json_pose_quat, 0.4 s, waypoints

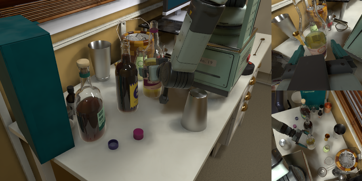R 156 202 124, 69 -61 -39, -66 -75 0, 94. Camera -230 866 534, 48 -68 -55, -82 -57 -1
{"arm": {"position": [0.156, 0.202, 0.124], "rotation": [0.196, 0.780, -0.295, 0.516], "gripper": 0.094}}

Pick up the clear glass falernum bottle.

{"arm": {"position": [0.186, 0.175, 0.112], "rotation": [0.200, 0.778, -0.300, 0.514]}}
